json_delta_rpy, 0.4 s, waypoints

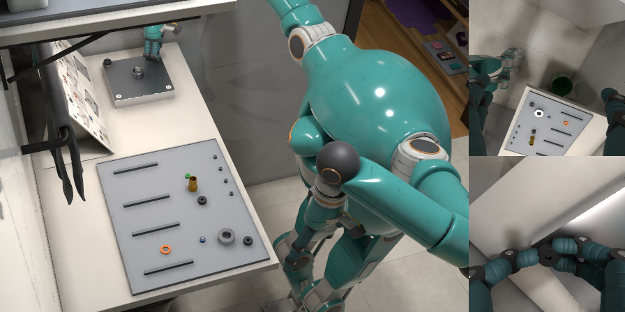R 310 -652 35, -1 0 -100, 60 80 -1, 11, tips 0 -16 129, 12 13 130, -12 13 130. L 339 320 319, -1 0 -100, 96 26 -1, 126, tips 0 75 145, 12 -74 147, -12 -74 147. Base. Camera 849 885 1350, -33 -59 -74, -90 42 6

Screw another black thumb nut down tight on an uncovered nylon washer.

{"right": {"position": {"x": -1.2, "y": 1.2, "z": -0.1}, "rotation": {"roll": -0.1, "pitch": -0.1, "yaw": -53.9}, "grip": 0.00, "thumb": {"thumb_x": 0.0, "thumb_y": 6.6, "thumb_z": -3.5}, "index": {"index_x": 0.0, "index_y": -5.2, "index_z": -2.4}, "middle": {"middle_x": 0.0, "middle_y": -5.3, "middle_z": -2.3}}, "left": {"position": {"x": 0.0, "y": -0.3, "z": 0.1}}, "base": {"forward": -0.2, "left": -0.2, "turn_left": 0.0}}
